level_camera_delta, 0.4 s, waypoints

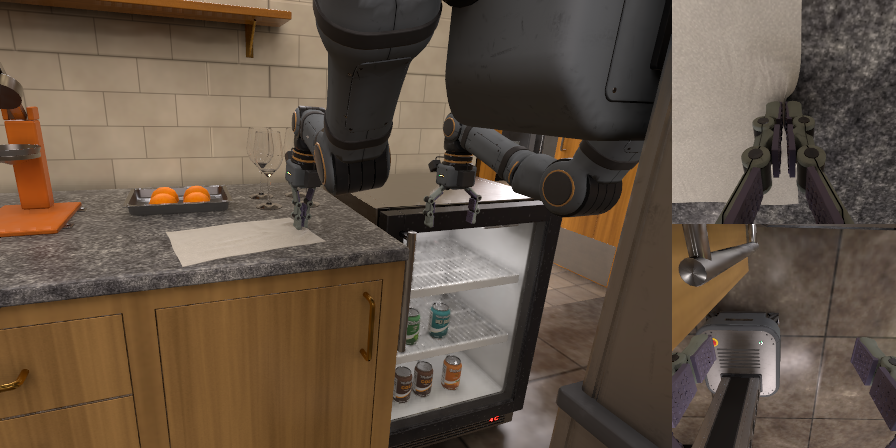R 284 284 934, 0 100 0, 94 0 34, 106. L -72 279 905, -9 99 14, 87 1 50, 2. Camera 1159, 1 30 95, 100 -3 0

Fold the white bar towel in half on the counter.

R500500500 L491488496514500476498
